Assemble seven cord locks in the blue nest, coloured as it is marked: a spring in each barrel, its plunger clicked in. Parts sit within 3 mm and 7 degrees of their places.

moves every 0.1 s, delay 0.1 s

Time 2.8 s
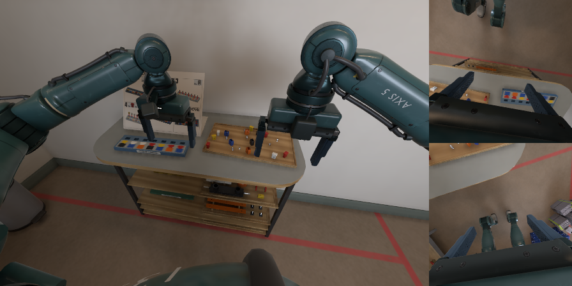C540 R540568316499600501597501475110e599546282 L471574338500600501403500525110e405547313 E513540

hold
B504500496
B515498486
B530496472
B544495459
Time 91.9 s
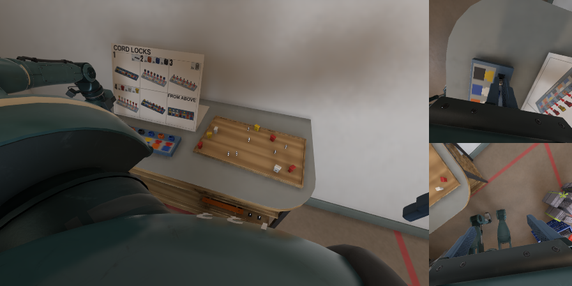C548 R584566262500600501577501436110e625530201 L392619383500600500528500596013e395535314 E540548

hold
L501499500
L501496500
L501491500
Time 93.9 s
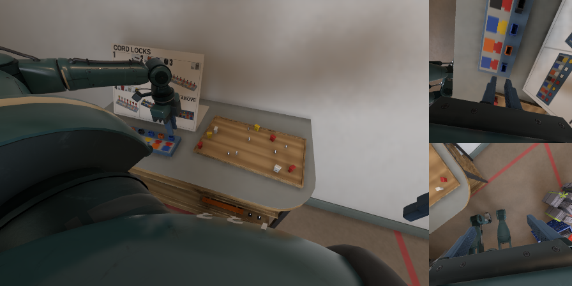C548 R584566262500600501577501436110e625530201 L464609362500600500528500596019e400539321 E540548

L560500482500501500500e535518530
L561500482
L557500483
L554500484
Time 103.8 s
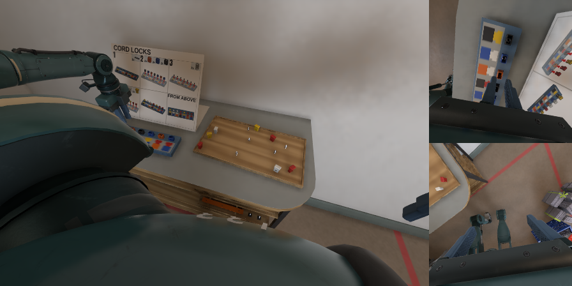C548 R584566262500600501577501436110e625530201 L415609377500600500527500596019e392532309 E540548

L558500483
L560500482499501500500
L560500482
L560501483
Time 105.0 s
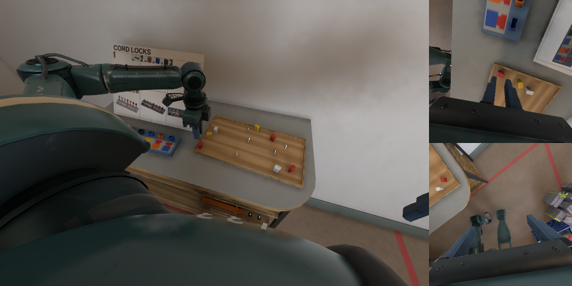C548 R584566262500600501577501436110e625530201 L488609356500600500528500596019e417547334 E540548

L552500485
L546500487
L539500489500500500500
L530504491
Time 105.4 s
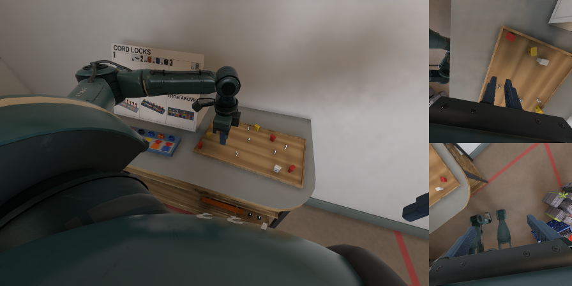C548 R584566262500600501577501436110e624530201 L510609350500600500527500596019e435554342 E540548

L522508494
L513512496e513503502
L507513498
L503510499
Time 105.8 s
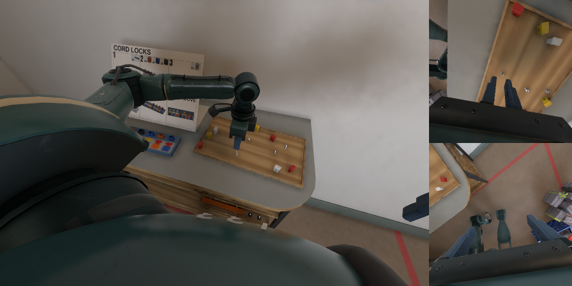C548 R584566262500600501577501436110e624530201 L520612347500600500527500596019e445557344 E540548

L501507500
L500504500
L500502500
L500501500
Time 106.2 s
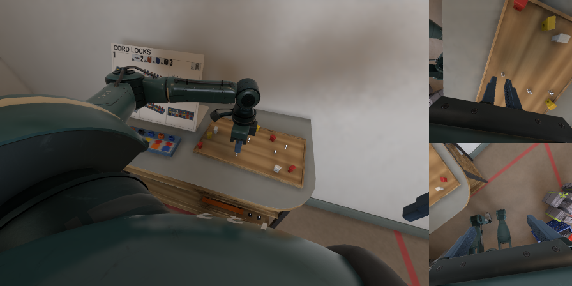C548 R584566262500600501577501436110e625530201 L521616347500600500527500596019e446557344 E540548

hold
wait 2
L499504503
L498509506
L498514505
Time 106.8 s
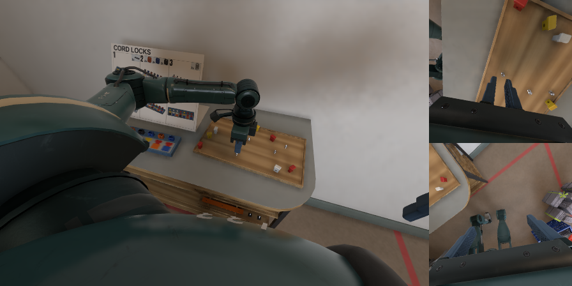C548 R584566262500600501577501436110e625530201 L521616347500600500527500596019e446558344 E540548

L500517502
L500515500
L500511500
L500506500
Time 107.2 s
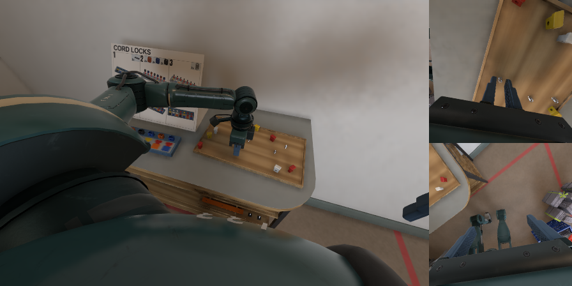C548 R584566262500600501577501436110e625530201 L521623348500600500527500596019e446560343 E540548

L500503499
L500501500
hold
L500500500500500500481
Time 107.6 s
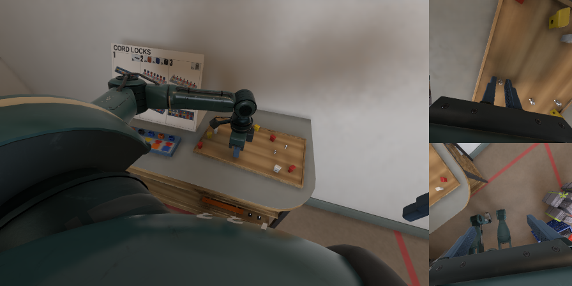C548 R584566262500600501577501436110e625530201 L521624348500600500527500596019e446561343 E540548

hold
hold
hold
L500499500
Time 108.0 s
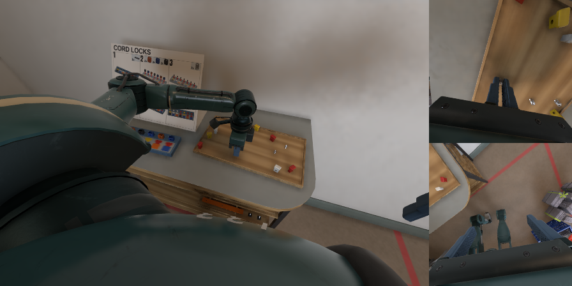C548 R584566262500600501577501436110e625530201 L521624348500600500527500596008e446561343 E540548

L500495500
L500489500
L500482500
L500478500
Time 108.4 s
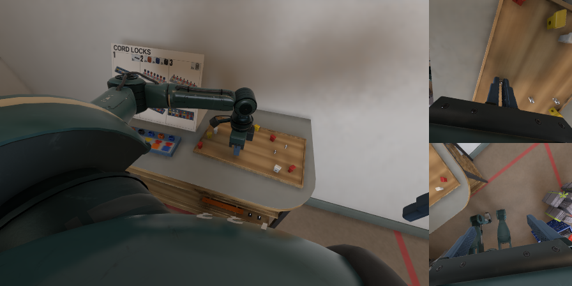C548 R584566262500600501577501436110e624530201 L521622348500600500527500596008e446560343 E540548

L500481501
L500486501
L500493500
hold
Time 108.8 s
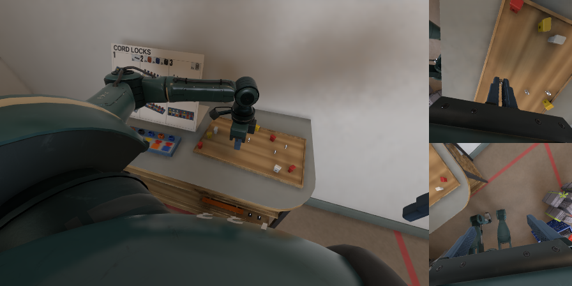C548 R584566262500600501577501436110e625530201 L521615348500600500527500596008e445557344 E540548

hold
hold
L495496501
L489492503
L480489506
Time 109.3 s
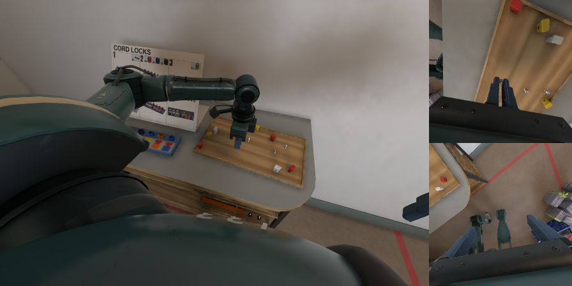C548 R584566262500600501577501436110e625530201 L520613348500600500527500596008e445557344 E540548

L472489507
L462491510
L453494513
L446497515
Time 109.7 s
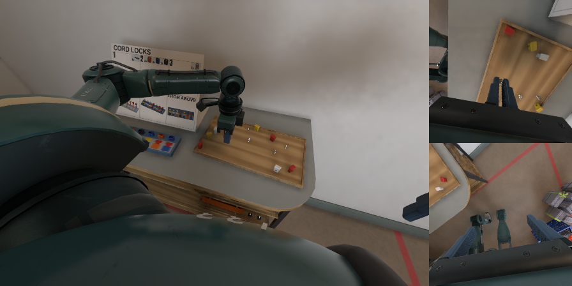C548 R584566262500600501577501436110e624530201 L509609352500600500527500596008e434553342 E540548

L443499515
L441500515
L440500516
L440500517500500500500
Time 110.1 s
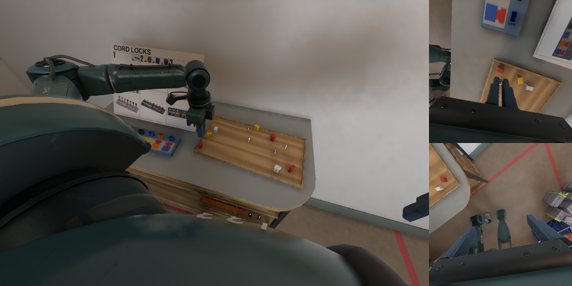C548 R584566262500600501577501436110e625530201 L485608358500600500528500596008e414547333 E540548

L440500517
L440500517
L440500517
L439500517
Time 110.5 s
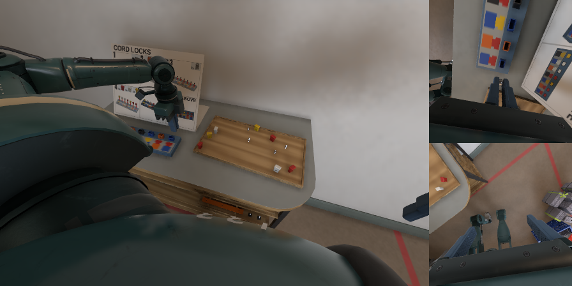C548 R584566262500600501577501436110e625530201 L460608365500600500528500596008e401539321 E540548

L440500517e484489478
L443500516e488494482
L447500515
L453500513501500500500
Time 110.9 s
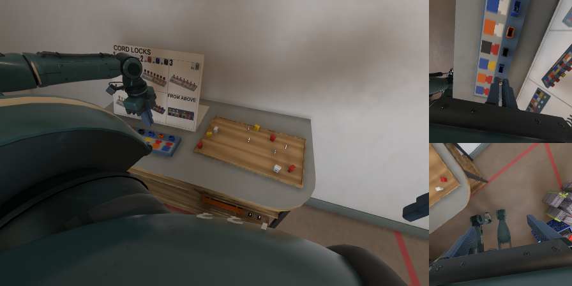C548 R584566262500600501577501436110e625530201 L435608372500600500528500596008e394534312 E540548

L459501511
L469504508
L478508506
L486511504
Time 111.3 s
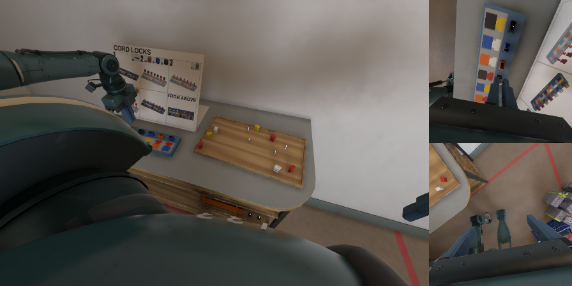C548 R584566262500600501577501436110e625530201 L418609376500600500528500596008e392532309 E540548

L492513502
L497511501
L500507500
L500504500
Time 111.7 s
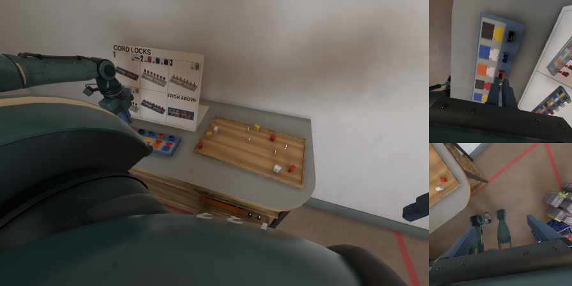C548 R584566262500600501577501436110e625530201 L414614377500600500528500596008e393532310 E540548

hold
hold
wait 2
L500503500500499500500
L499506500
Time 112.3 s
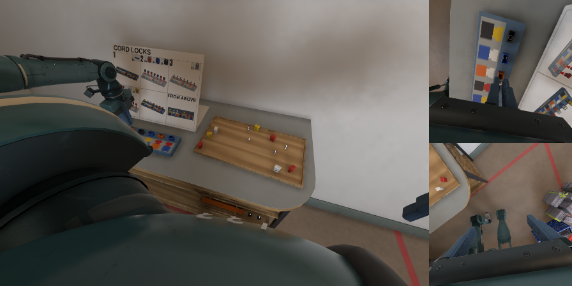C548 R584566262500600501577501436110e625530201 L414615377500600500528500596008e393533310 E540548

L499507500
L500506500
L501506500
L500506500
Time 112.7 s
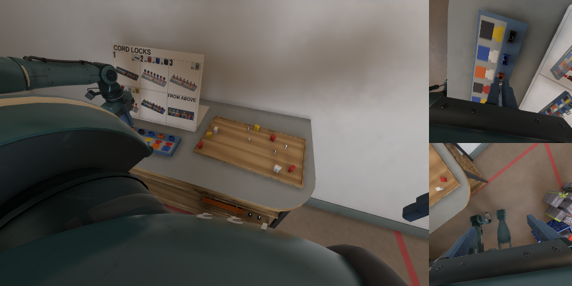C548 R584566262500600501577501436110e625530201 L413617377500600500527500596008e393533311 E540548

hold
L500501500
hold
hold
L500501500
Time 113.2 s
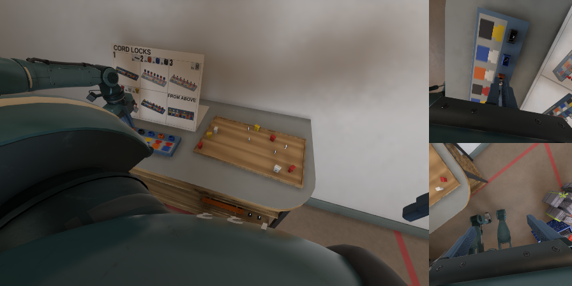C548 R584566262500600501577501436110e625530201 L414619377500600500527500596008e394533311 E540548

L500502500500500500514
L500502500500500500511
hold
hold
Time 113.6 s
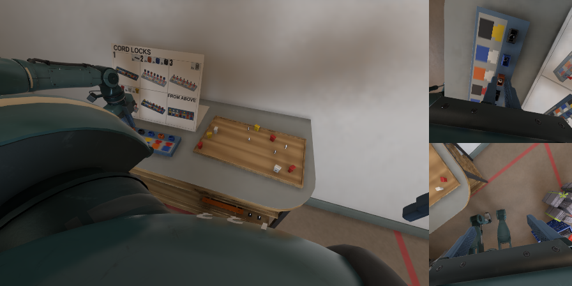C548 R584566262500600501577501436110e625530201 L414619377500600500527500596019e394533311 E540548

L500499500
L500495500
L501490500
L505483500
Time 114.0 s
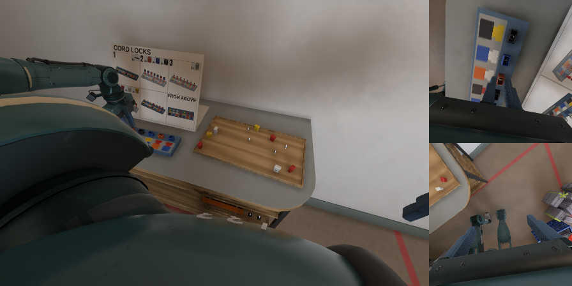C548 R584566262500600501577501436110e625530201 L413618377500600500527500596019e394533311 E540548

L510479499
L520481498
L530487497
L540494496
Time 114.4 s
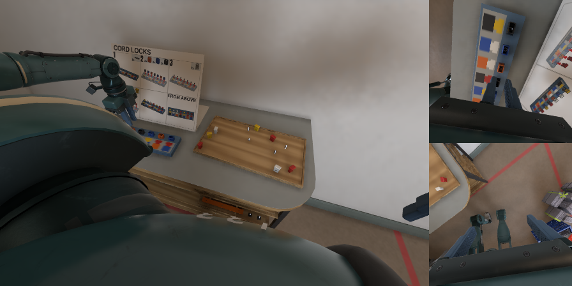C548 R584566262500600501577501436110e625530201 L419610377500600500527500596019e393532310 E540548

L548499495
L555501494
L560500494499501500500
L562500494
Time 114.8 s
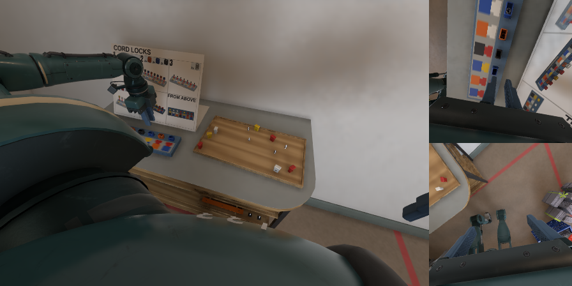C548 R584566262500600501577501436110e625530201 L440610375500600501527500596019e396535315 E540548

L561500494
L562500494
L561500494
L563500494500500500500e535516528
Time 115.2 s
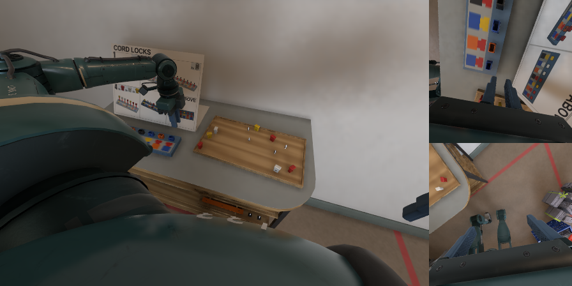C548 R584566262500600501577501436110e625530201 L466609372500600500528500596019e405542326 E540548

L562500494
L562500494
L561501494
L562500495
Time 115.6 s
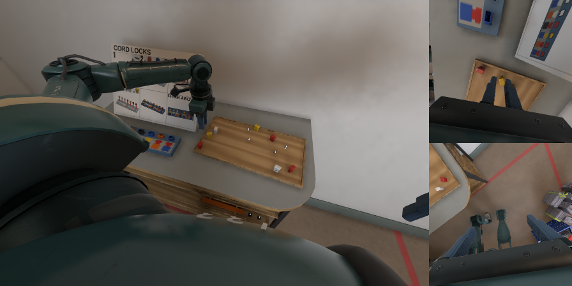C548 R584566262500600501577501436110e624530201 L492610370500600500527500596019e421549337 E540548

L561499495
L558500494e550506513
L555500495
L549500496
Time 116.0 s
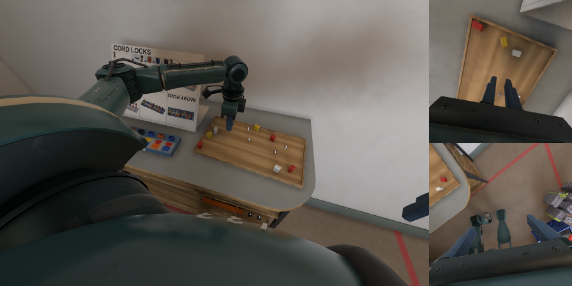C548 R584566262500600501577501436110e624530201 L517610367500600500527500596019e443554344 E540548

L540500496501500500500
L531503497
L522508498
L514512499
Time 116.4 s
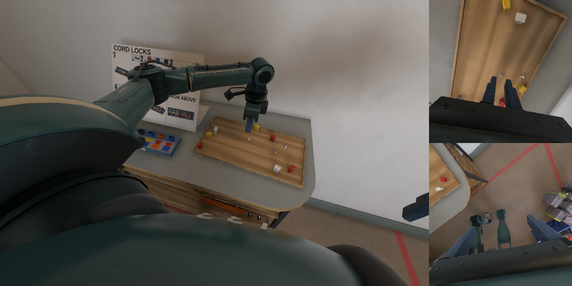C548 R584566262500600501577501436110e624530201 L533611366500600500527500596019e459555346 E540548

L508513499
L503510500
L500508500
L500505500
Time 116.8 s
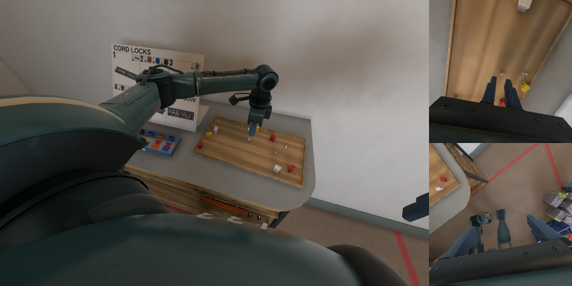C548 R584566262500600501577501436110e625530201 L536615366500600500527500596019e464557345 E540548

hold
hold
L500500500
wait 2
L498504501
L496509502
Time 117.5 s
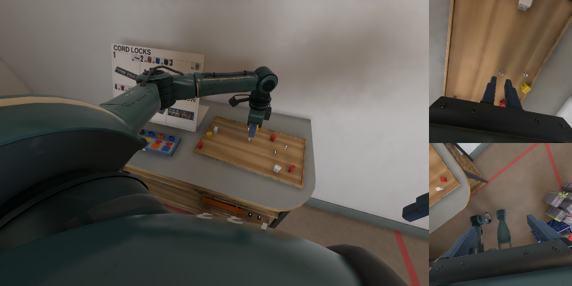C548 R584566262500600501577501436110e625530201 L536616366500600500527500596019e464558345 E540548

L496515502
L498517501
L500515500
L500511500
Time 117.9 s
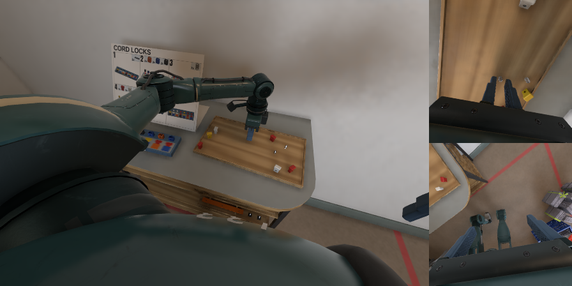C548 R584566262500600501577501436110e625530201 L535622366500600500527500596019e463560344 E540548

L500506500
L500503500
hold
hold
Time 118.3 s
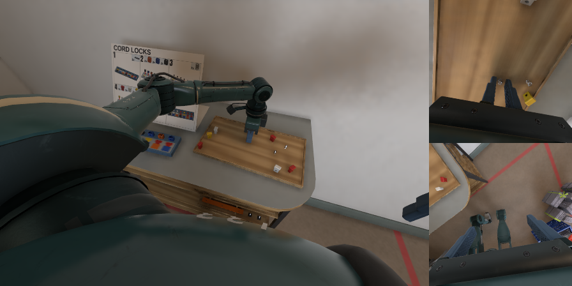C548 R584566262500600501577501436110e625530201 L535625366500600500527500596019e463561344 E540548

L500500499500500500481
hold
L500500500
hold
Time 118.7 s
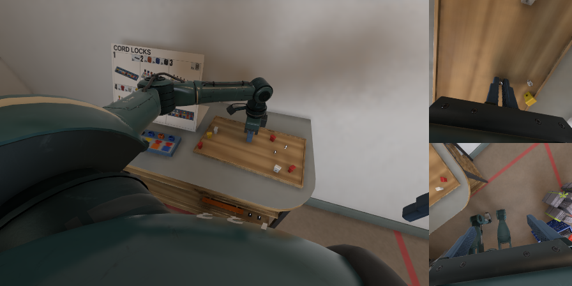C548 R584566262500600501577501436110e625530201 L535625366500600500527500596008e463562344 E540548

L500499500
L500494500
L500489500
L500482500
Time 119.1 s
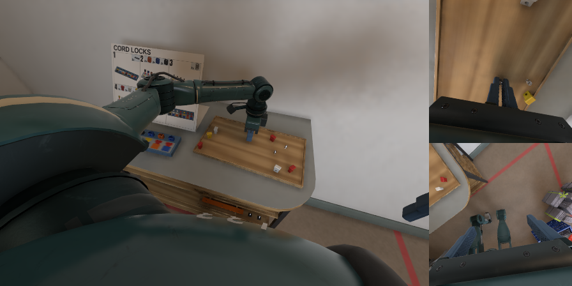C548 R584566262500600501577501436110e625530201 L535623366500600500527500596007e463561344 E540548

L500479500e498489503
L500480501e499488503
L500486500
L500493500
